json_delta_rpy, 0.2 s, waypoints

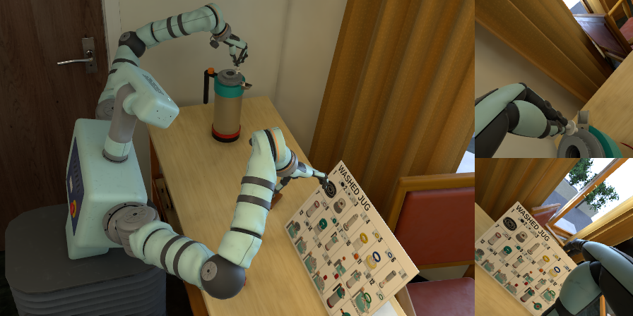R 490 -287 397, 0 0 -100, 100 0 0, 81, tips 12 -32 89, 18 110 90, 3 110 91. L 565 384 345, 4 3 -100, -100 6 -4, 0, tips 11 -36 105, 19 -40 105, 6 -47 106. Base. Camera 14 -1063 1290, 28 69 -67, 95 -31 7

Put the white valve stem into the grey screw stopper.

{"right": {"position": {"x": 0.1, "y": -0.2, "z": -0.1}, "rotation": {"roll": 0.1, "pitch": -0.2, "yaw": 0.1}, "thumb": {"thumb_x": 0.0, "thumb_y": -0.1, "thumb_z": -0.2}, "index": {"index_x": 0.0, "index_y": 0.1, "index_z": -0.1}, "middle": {"middle_x": 0.1, "middle_y": 0.0, "middle_z": -0.1}}, "left": {"position": {"x": -8.4, "y": 40.0, "z": -13.5}, "rotation": {"roll": 0.4, "pitch": -0.2, "yaw": 2.3}, "thumb": {"thumb_x": 1.8, "thumb_y": -6.1, "thumb_z": -1.9}, "index": {"index_x": 0.1, "index_y": -1.0, "index_z": 0.0}, "middle": {"middle_x": -0.4, "middle_y": 4.1, "middle_z": -1.4}}, "base": {"forward": 0.1, "left": -0.3, "turn_left": 0.0}}
